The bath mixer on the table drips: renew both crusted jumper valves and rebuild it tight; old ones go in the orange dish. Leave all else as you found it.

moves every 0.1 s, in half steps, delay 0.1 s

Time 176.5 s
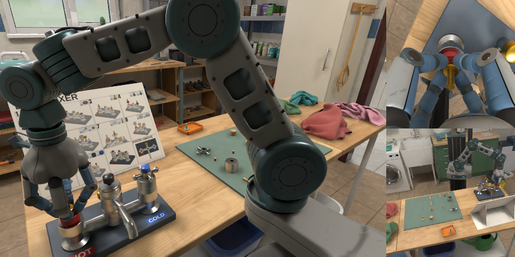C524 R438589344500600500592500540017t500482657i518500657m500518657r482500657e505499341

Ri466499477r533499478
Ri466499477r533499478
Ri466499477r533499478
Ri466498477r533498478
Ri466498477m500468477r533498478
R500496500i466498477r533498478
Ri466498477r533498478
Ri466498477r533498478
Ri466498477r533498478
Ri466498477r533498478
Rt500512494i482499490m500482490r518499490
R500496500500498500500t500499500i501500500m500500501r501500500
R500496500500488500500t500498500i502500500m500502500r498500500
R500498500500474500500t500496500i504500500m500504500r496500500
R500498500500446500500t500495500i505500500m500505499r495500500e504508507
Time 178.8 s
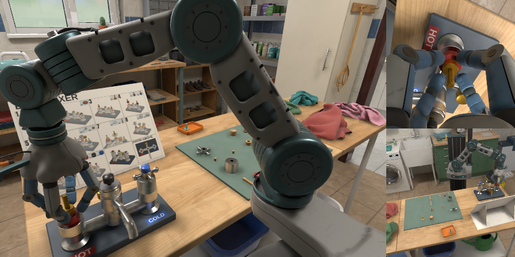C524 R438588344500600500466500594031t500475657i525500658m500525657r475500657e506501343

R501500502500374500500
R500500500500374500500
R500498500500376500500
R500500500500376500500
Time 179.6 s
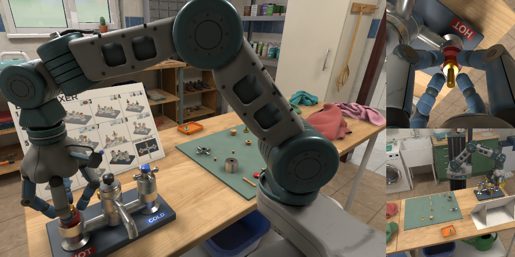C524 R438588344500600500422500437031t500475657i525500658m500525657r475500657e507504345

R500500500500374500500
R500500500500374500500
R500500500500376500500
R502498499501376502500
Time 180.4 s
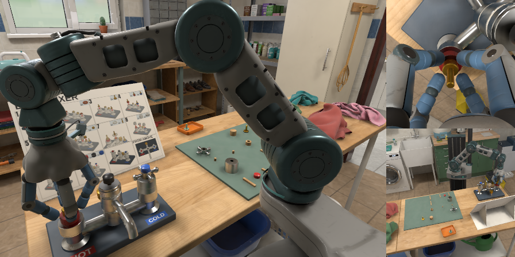C524 R438588344500600500570500428031t500475657i525500658m500525657r475500657e507505345

R500498500500468500500
hold
hold
hold
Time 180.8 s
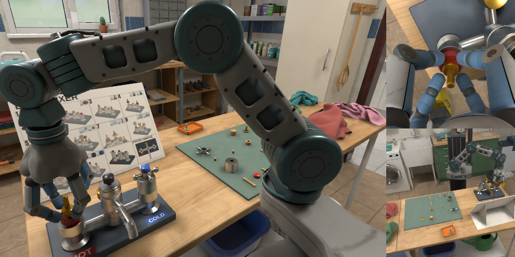C524 R438588344500600500588500453031t500475657i525500658m500525657r475500657e507505345

R500500500500504500500t500504500i495500500m500496500r505500500
hold
R500500500500506500500t500504500i495500500m500496500r505500500
R502500499500512500500t500505500i495500500m500495500r505500500
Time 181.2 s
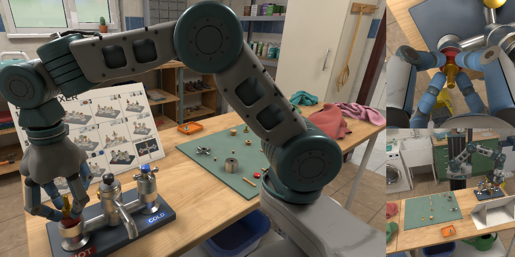C524 R438588344500600500587500451025t500478657i521500658m500522657r478500657e507505345

R502500499500522500500i495500500r505500500
R500500500500538500500t500505500i499500500m500495500r501500500e503508503
R500500500500570500500t500507496i486500493m500488494r513500493
R501502502500602500500t500516491i473500484m500475485r525500485
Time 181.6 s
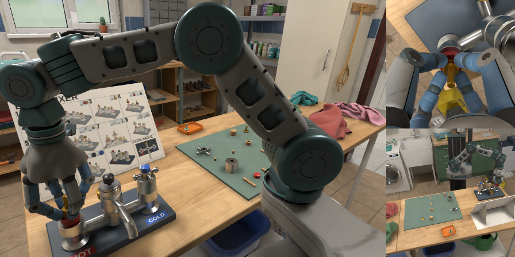C524 R438588344500600500574500433020t500481658i520500659m500520658r480500658e507505345

R500502500500620500500t500522485i464500475m500466476r535500476
R500500500500624500500i466500476
R500498500500624500500t500521487i466500477m500468478r533500478
R500498500500622500500t500520488
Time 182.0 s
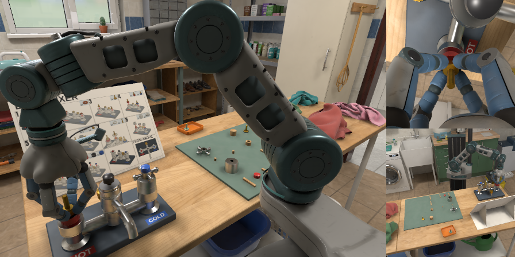C524 R438589344500600500500500400017t500482656i518500657m500518657r482500657e507505345

R500498500500622500500
R500498500500622500500
R500498500500624500500
R500498500500624500500
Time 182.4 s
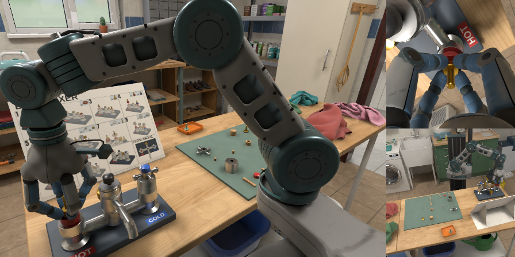C524 R438589344500600500416500445017t500482656i518500657m500518657r482500657e507503344

R500498500500624500500
R500498500500622500500e497502500
R500498500500622500500
R500498500500624500500
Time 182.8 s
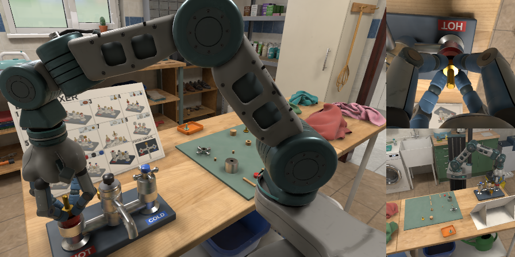C524 R438589344500600500404499529017t500482656i518500657m500518657r482500657e507503344

R498498501499624498500
R500498500500622500500
R500498500500622500500
R500498500500620500500
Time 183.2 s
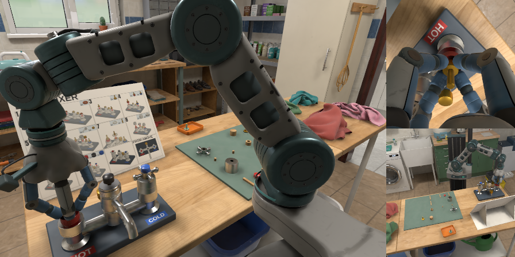C524 R438589344500600500462500592017t500482656i518500657m500518657r482500657e506501343

R500498500500610500500
R500498500500596500500
R501498502500580500500
R501498502500568500500
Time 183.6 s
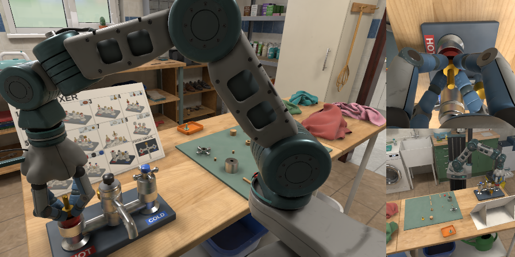C524 R438589344500600500524500597017t500482656i518500657m500519657r482500657e506500342

R501498502500560500500
R500498500500554500500
R500500500500546500500
R501500502500538500500
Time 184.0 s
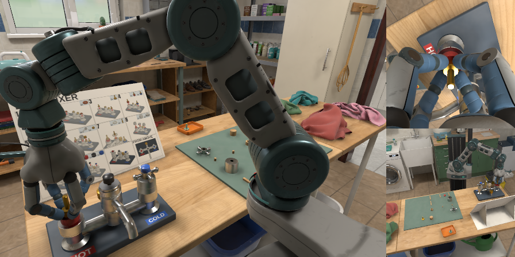C524 R437589344500600500560500580017t500483656i518500657m500519657r482500657e506500342

R501500502500524500500
hold
hold
R501500502500516500500t500519489m500467477r533500477
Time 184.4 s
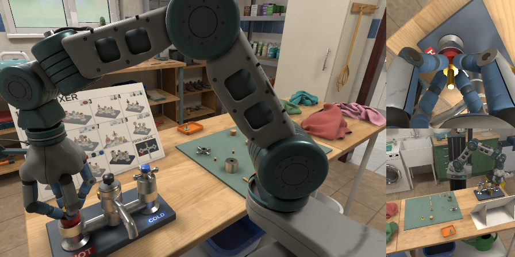C524 R437589344500600500570500572017t500483656i518500657m500519657r482500657e505500342

R501500502500528500500e504504505
R501500502500524500500
hold
hold
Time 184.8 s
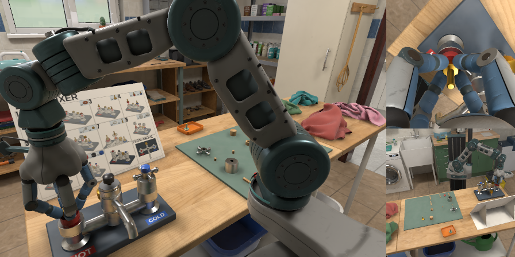C524 R437589344500600500578500563017t500483656i518500657m500519657r482500657e506500342

R501500502500502500500t500514492i474500484m500474484r526500484
R501500502500500500500t500505498i491500496m500491496r509500496
R501498502500500500500t500499500i501500500m500501500r499500500
R500496500500500500500t500497500i503500500m500503500r497500500
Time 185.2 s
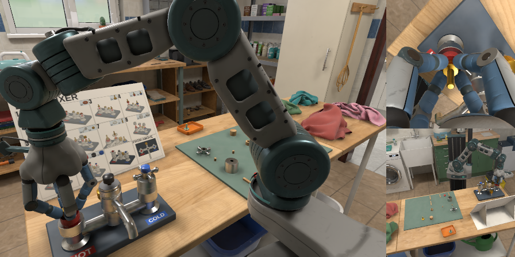C524 R438589344500600500577500564019t500481656i519500658m500519657r481500657e506500342

R500480500t500496500i505500500m500505500r495500500
R500460500t500482500i519500499m500518500r482500499
R502436499500502500500t500478501i522500500m500521501r478500500
R504422502t500483501i518500500m500517500r483500500
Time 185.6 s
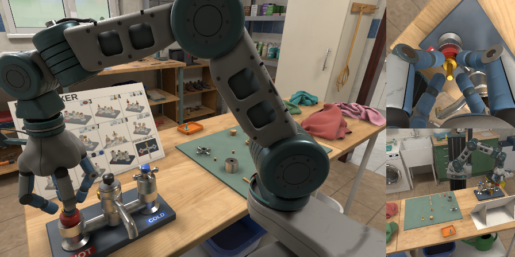C524 R438581344500600500578500563048t500466657i533500657m500533657r467500657e508498342

R519428516500500500500i509500500
R540446531499494498500m500503500r498500500
R571468555499486498500
R592486574500480500500
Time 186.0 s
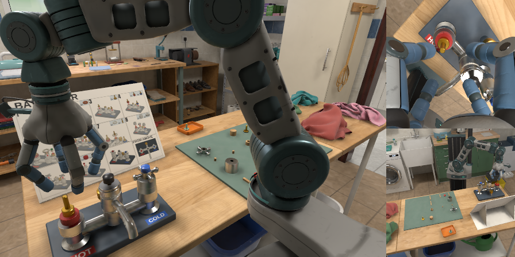C524 R445569350500600500575500567064t500459657i542500657m500542657r458500657e517494345

R604496584500478500500
R607498585499476498500
R607500585500476497500
R608500586502476499500
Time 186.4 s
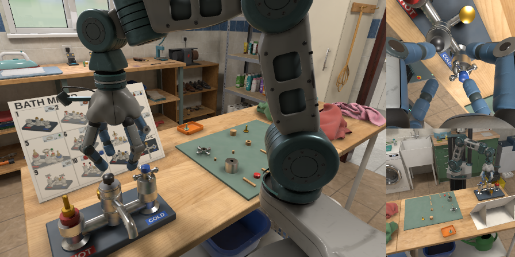C524 R465569365500600500564500577064t500459657i542500657m500542658r458500657e532491350

R608502586500476500500
R608506586499476498500
R606516586500478497500
R604526584500478497500
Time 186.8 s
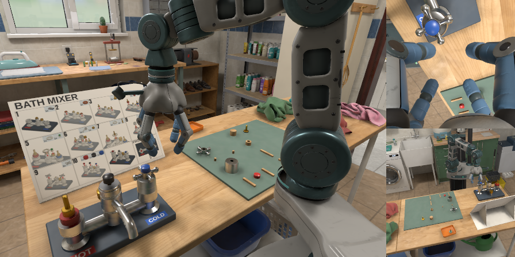C524 R490570385500600500548500588064t500459657i542500657m500542658r458500657e553489354

R605532582500478500500
R605536582500478500500e551502522
R603540583502478499500
R602542581502476499500
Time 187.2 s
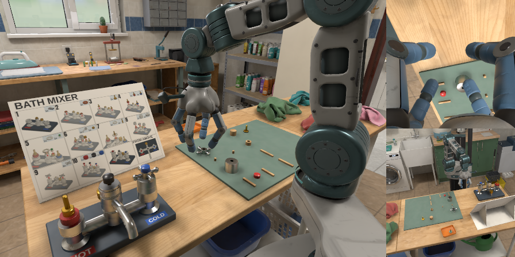C524 R511578402500600500533500594064t500459657i542500657m500542658r458500657e563489358

R600540580500478500500
R597538575500478500500
R584538567502482499500
R564538553503486500500
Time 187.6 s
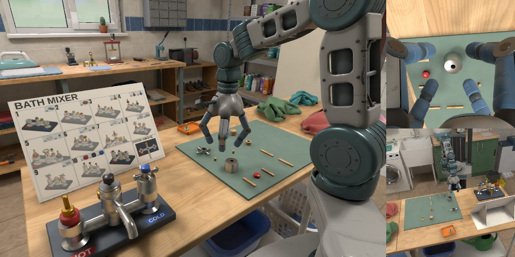C524 R529585416500600499520501598064t500459657i542500657m500542658r458500657e567490363

R539540533503492500500
R522538516502496499500
R507526505
hold
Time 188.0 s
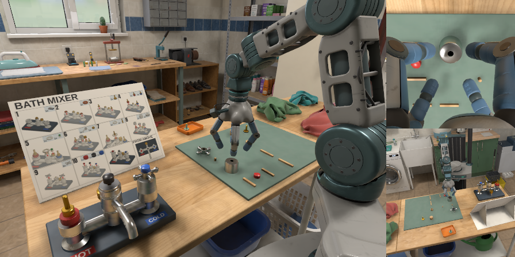C524 R537593423500600500514500599064t500459657i542500657m500542658r458500657e569492368

hold
hold
hold
hold
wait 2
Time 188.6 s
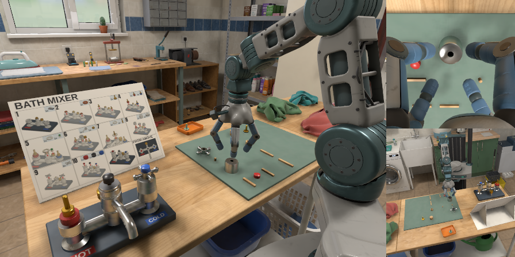C524 R537594423500600500514500599064t500459657i542500657m500542658r458500657e568492369

hold
R500522500
R500544500
R499560498
R500560500
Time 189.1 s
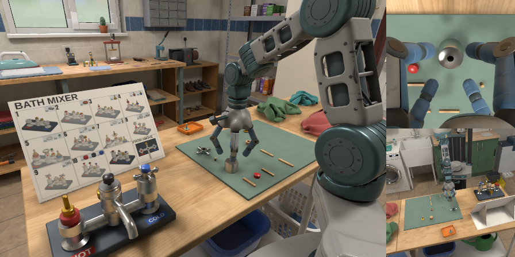C524 R537600423501600500514500599064t500459657i542500657m500542658r458500657e567493371

R500550500
R502536499
R502520499
R500506500
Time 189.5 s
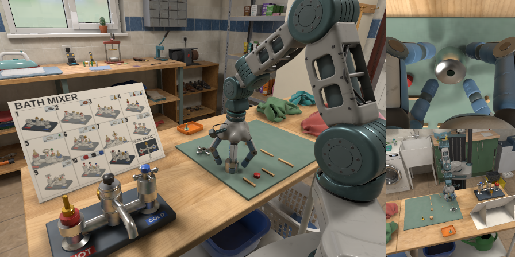C524 R537609422501600500514500599064t500459657i542500657m500542658r458500657e564496376

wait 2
Rt500505500i495500500m500495500r505500500
hold
Ri495500500m500495500r505500500
Rt500505500i495500500m500495500r505500500
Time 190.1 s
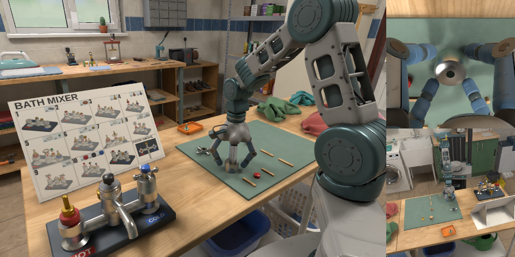C524 R537609422500600500514500599058t500462657i539500657m500539658r461500657e564496376

Rt500505500i495500500m500495500r505500500
Ri495500500m500495500r505500500
Rt500505500i495500500m500495500r505500500
Rt500499500i495500500m500495500r505500500
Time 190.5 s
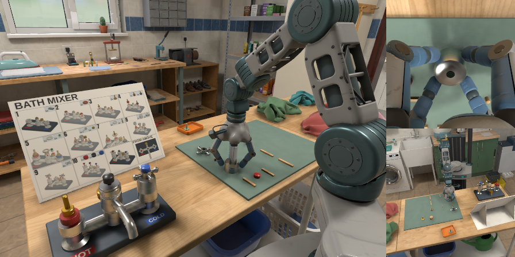C524 R537609422500600500514500599046t500468658i532500658m500532658r468500658e564496376

Rt500502499i497500499m500496499r503500499
Rt500506497i490500496m500490496r510500496
Rt500512496i483500493m500483493r517500493
Rt500512495i482500492m500482492r518500492
hold
